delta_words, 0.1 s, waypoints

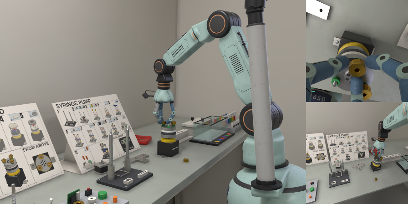R 52 283 1435, 0 100 0, 70 0 71, 26, tips 0 -21 146, 18 11 147, -18 10 146. Base. Camera 1340, 0 13 99, 100 -1 0

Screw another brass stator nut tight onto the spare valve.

R down 1 ccw 28 close 1t500501500i500500500m500499500 B500500500
